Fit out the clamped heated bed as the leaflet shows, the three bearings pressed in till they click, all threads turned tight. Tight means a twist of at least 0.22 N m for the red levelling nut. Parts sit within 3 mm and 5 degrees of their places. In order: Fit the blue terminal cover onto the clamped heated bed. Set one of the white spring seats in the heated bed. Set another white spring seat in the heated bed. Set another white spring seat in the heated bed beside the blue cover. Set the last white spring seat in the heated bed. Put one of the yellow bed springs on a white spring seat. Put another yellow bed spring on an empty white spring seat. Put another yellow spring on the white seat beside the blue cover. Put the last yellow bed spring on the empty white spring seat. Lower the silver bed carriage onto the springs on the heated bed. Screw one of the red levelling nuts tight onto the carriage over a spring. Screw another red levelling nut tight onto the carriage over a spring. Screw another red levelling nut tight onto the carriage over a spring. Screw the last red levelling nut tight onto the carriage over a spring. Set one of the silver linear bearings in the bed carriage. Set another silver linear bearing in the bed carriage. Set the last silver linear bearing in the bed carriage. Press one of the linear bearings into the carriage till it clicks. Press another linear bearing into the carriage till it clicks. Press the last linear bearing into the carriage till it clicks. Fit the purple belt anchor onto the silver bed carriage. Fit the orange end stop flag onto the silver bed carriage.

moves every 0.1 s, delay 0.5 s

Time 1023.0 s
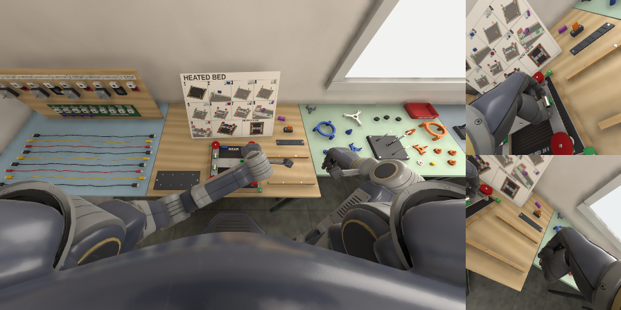C563 R587633305500600500501500600000t521544585i517551626m506543575r490540566l477539559e549629234 L524654322500600500498500400021t515478624i516428626m506457574r490460566l479461559e453627268 E500563

Rt500496499
hold
R499500501t500508501i500496501 L499498499
R497502510500501499500t500511501i500488502 L499493499
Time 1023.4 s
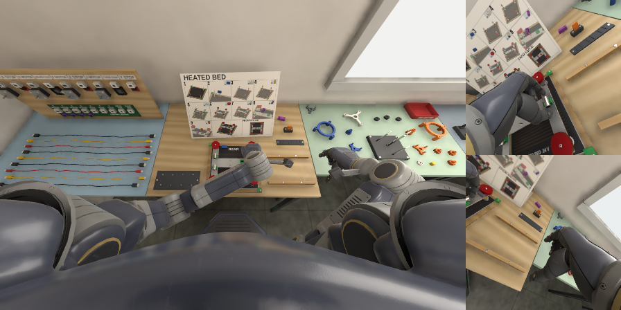C563 R587633305500600500501500600063t515495625i515602625m506543575r490540566l478539559e549629234 L524654322500600500498500400021t515478624i515428626m506457574r490460566l479461559e453627268 E500563

R495504520500502499500t500514501i500484501 L497486499
R494506526500503500500i500486500 L488481498
R493507528i500489500 L476479496
R493507529501502500500i500487500 L462483494
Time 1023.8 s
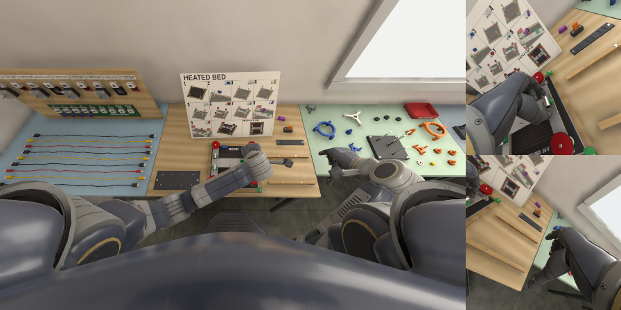C563 R587633305500600500501500600071t515488623i515606624m506543575r490540566l478539559e549629235 L524654322500600500498500400021t515478624i515428626m506457574r490460566l479461559e453627268 E500563

R493506529501503500500t500502498i500487500 L451489492
R492506529500503500500t500508499i500488500 L446492491
R492507529500503499500t500510500i500495500 L445493492
R493507529501503499500t500511500i500495500 L446494493
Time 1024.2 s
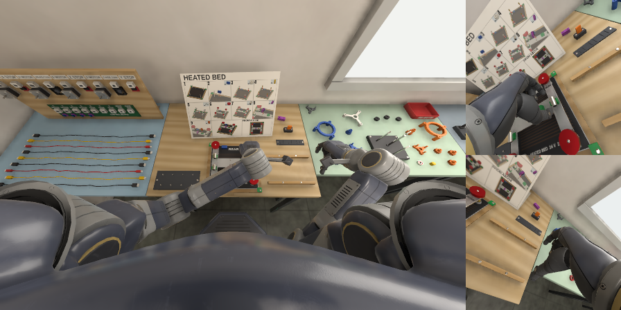C563 R585635314500600499504501600047t515504627i515588625m506543575r490540566l478539559e550629238 L520648322501600500498500400021t515478624i516428626m506457574r490460566l479461559e453627268 E500563

R494507529501503500500t500511500i500497500 L447494492
R494507529t500510500 L447494492
R494507529501502500500t500509499i501489498m500500499r500500499l501500499 L446494492
R493506530501503500500t500501500i500499500m500501500r500501500l501500500 L446494492
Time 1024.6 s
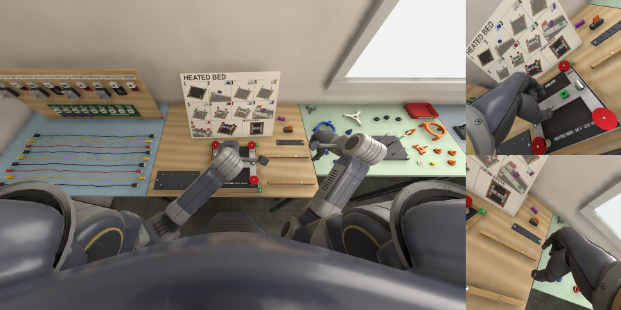C563 R583638326500600500508500600036t515507624i515574625m506543574r490540566l478539559e550630247 L502643319501600500498500400021t515478624i516428626m506457574r490460566l479461559e446630252 E500563

R493506530500503499500t501507499i501494499m500500499 L447493492
R494507529500503499500t500500501i499505501m500500501 L447493492
R494507529501503500500e492494520 L446494491500500501500
R494507529501503500500 L446494492
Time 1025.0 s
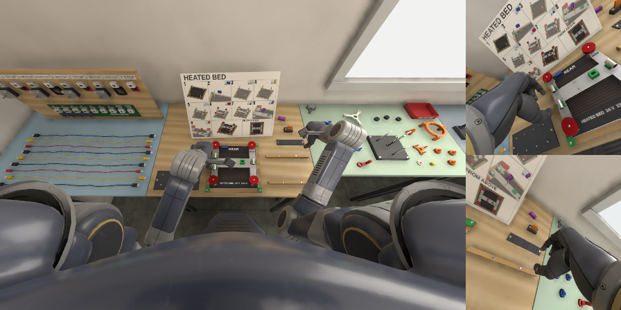C563 R580642339500600500511500599021t515521624i515570625m506543574r490540566l478539559e548629255 L479640317501600500498500400021t515478624i516428626m506457574r490460566l479461559e445628230 E500563

R493507529t500499500 L447494492
R493507529500502500500 L447494492
R494506529500503500500 L449494492
R494506529501503500500 L457495493
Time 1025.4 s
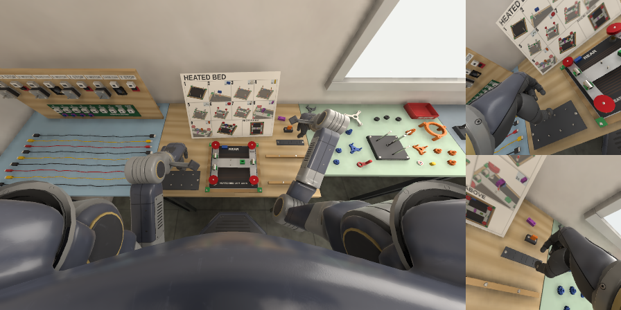C563 R578646355500600500516500599014t515526624i516566625m506543574r490541566l479539559e546627265 L452637313501600500499500400021t515478624i516428626m506457574r490460566l479461559e451625221 E500563

R494507529501503500500 L468496495
R494507529501503499500 L483497497
R494506529501503499500 L495499498
R495508528501503500500
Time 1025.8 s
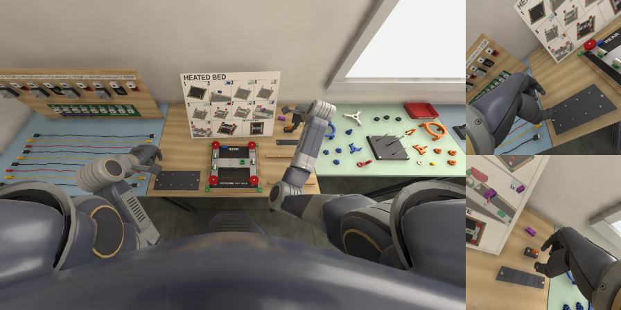C563 R575649368500600499520501598017t515524625i515569626m506543575r490541566l479539559e544624274 L428635310501600500499500400021t515478624i516428626m506457574r490460566l479461559e456627228 E500563

R495510526501503500500
R496510518
R498510510
R499510503
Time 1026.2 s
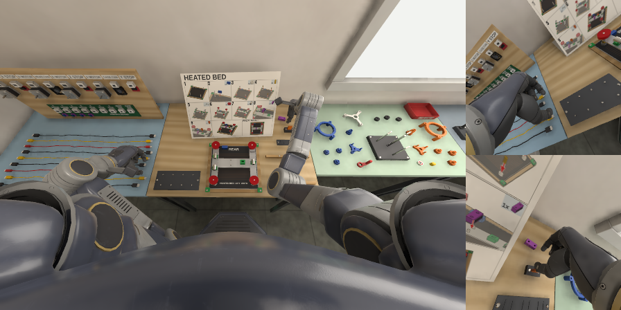C563 R572652382501600500524500597017t515524625i515569626m506543575r490541566l479539559e543619283 L417633309501600500498500400021t515478624i516428626m506457574r490460566l479461559e454629240 E500563

R500508500
hold
hold
hold
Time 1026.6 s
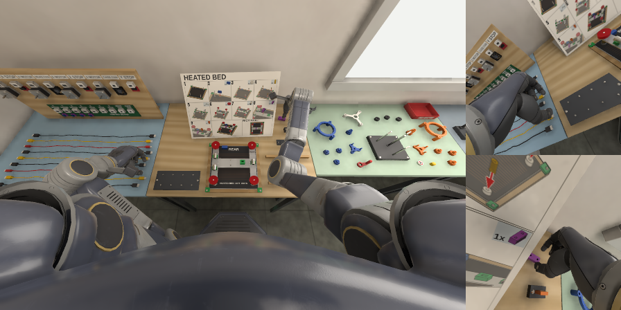C563 R570657392501600500527500596017t515524625i515569626m506543575r490541566l479539559e543614291 L417633309501600500498500400021t515478624i516428626m506457574r490460566l479461559e454629239 E500563

hold
hold
R500494498
R500490498
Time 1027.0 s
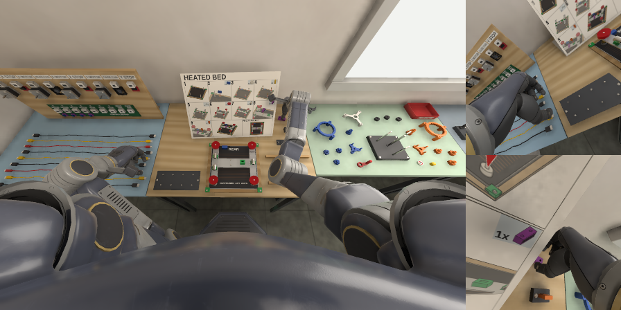C563 R570660393501600500527499596017t515524625i515569626m506543575r490541566l479539559e544613292 L417633309501600500498500400021t515478624i516428626m506457574r490460566l479461559e454629239 E500563

R500495499
R500502500500500501500
R501506499
R501506499500500500500
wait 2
